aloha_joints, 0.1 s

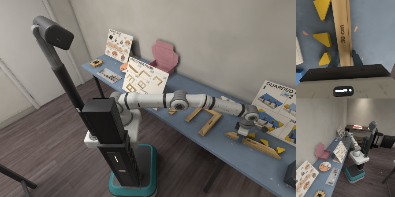R joints 99 74 28 -2 73 -156, -74 -773 878, -5 -8 -100, -84 54 0, 40. Torso joints 499. Base. Camera -620 -291 1758, 72 9 -69, 5 -100 -7
[1.730, 1.299, 0.482, -0.042, 1.275, -2.724, 0.36, 0.499, 0.000, 0.000, 0.000]

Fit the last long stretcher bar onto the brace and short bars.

[1.730, 1.292, 0.485, -0.042, 1.278, -2.724, 0.23, 0.499, 0.000, 0.000, 0.000]
